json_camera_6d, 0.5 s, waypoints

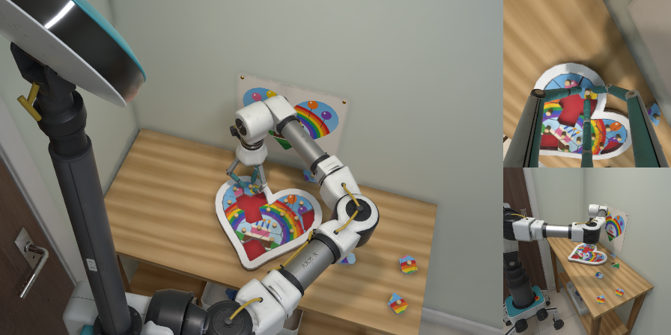R -3 49 1703, -2 57 82, 99 -9 9, 24, tips 0 -19 199, 16 9 199, -16 9 200. Base. Camera 1472, 2 -57 -82
{"arm": {"position": [-0.003, 0.049, 1.703], "rotation": [-0.126, -0.816, 0.564, 0.992, -0.092, 0.088], "gripper": 0.024, "thumb": [0.000, -0.019, 0.199], "index": [0.016, 0.009, 0.199], "middle": [-0.016, 0.009, 0.200]}, "base": [0.000, 0.000, 0.000]}

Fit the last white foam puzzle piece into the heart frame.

{"arm": {"position": [0.151, 0.143, 1.622], "rotation": [-0.145, -0.812, 0.565, 0.989, -0.106, 0.100], "gripper": 0.021, "thumb": [0.000, -0.018, 0.199], "index": [0.014, 0.009, 0.199], "middle": [-0.015, 0.009, 0.199]}, "base": [0.000, 0.000, 0.000]}
